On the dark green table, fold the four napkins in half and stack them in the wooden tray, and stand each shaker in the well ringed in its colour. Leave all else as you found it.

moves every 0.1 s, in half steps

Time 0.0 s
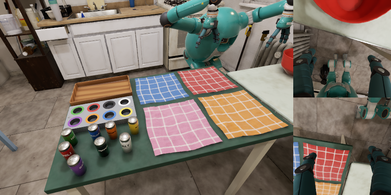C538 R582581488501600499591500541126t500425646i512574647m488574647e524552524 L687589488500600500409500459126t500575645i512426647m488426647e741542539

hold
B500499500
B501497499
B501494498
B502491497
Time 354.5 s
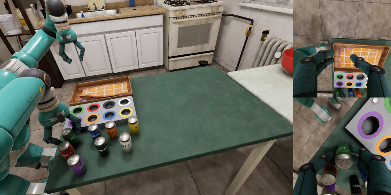C538 R415606340500600500556500583042t500470646i512529646m488529647e424547266 L396574438500600500598500519040t500529645i512472647m488472646e350549488

Rt500505500i500496500m500494500
Rt500505500i500496500m500494500
Rt500505500i500496501m500494500
Rt500505500i500496501m500494500
Rt500500499i500495500m500499499
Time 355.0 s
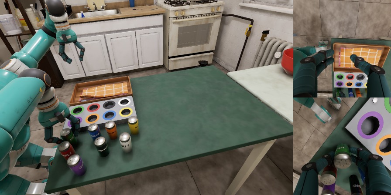C538 R415606340500600500556500583033t500475646i512525647m488524647e424547265 L396574438500600500598500519040t500529645i512472647m488472646e350549488

Rt500504499i500498499m500496499
Rt500510497i500495498m500493498
Rt500515495i500492497m500489497
Rt500515495i500491497
Ri500490497m500488496
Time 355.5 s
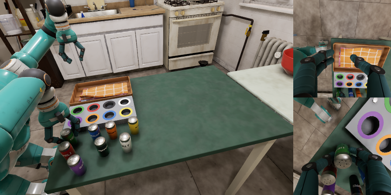C538 R415606340500600500556500583030t500476645i512524647m488523647e424547265 L396574438500600500598500519040t500529645i512472647m488472646e350549488

hold
hold
R500492500
R500482500e494486500
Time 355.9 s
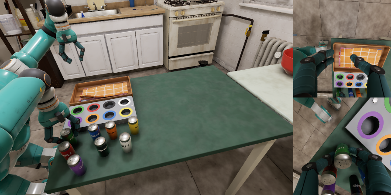C538 R415606340500600500556500583030t500476645i512524646m488523647e424547265 L396574438500600500598500519040t500529645i512472647m488472646e350549488

R500476500
R500474500
R501472503
R500472506
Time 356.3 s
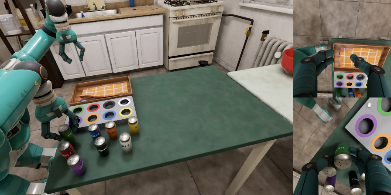C538 R415601340500600500556500583030t500476645i512524646m488523647e422544266 L396574438500600500598500519040t500529645i512472647m488472646e350549488

R496474518
R492476529
R493482535
R494490538
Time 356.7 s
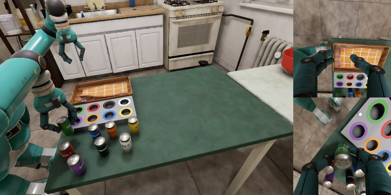C538 R414595345500600500555500583030t500476645i512524646m488523647e424541272 L396574438500600500598500519040t500529645i512472647m488472646e350549488

R493494540
R492494544e506484544
R491496547
R491498547
